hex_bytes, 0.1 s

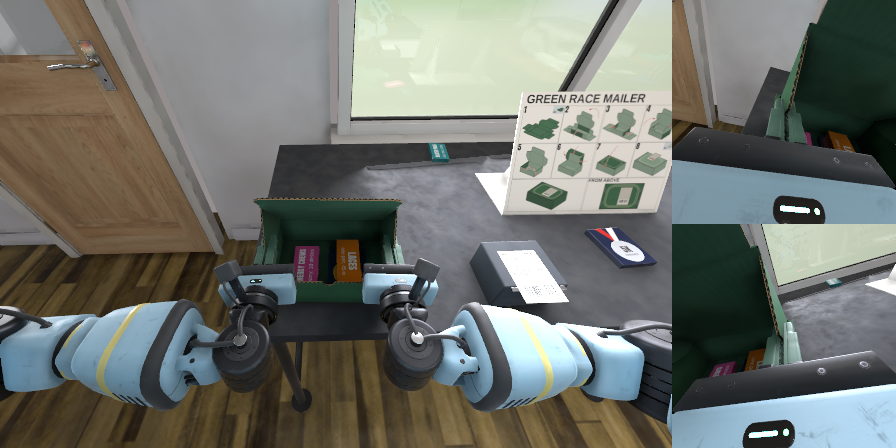R 102 393 331, 2 9 100, 100 2 -2, 2. L -126 391 329, -3 8 100, 100 -3 4, 3. Base. Head 0 46. Camera 509, 0 72 70, 100 0 0

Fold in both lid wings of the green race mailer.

800800800800800800FF4800800800800800800CDE800800800800800
